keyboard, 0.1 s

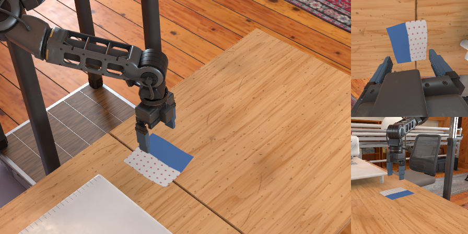R -88 1091 1033, 0 100 0, -60 0 -80, 94. Camera 1193, -3 71 71, 100 4 0

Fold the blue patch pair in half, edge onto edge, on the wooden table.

> a1 f10 s1
